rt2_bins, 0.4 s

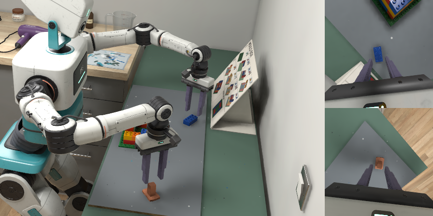R 465 -328 83, 0 0 -100, -82 -57 0, 45. L 586 177 61, 0 0 -100, -86 52 0, 48. Base. Camera 517 -1508 1024, -3 87 -50, 99 9 9

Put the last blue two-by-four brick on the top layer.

0 128 128 128 128 128 128 166 128 128 101 128 128 128 169 128 128 128
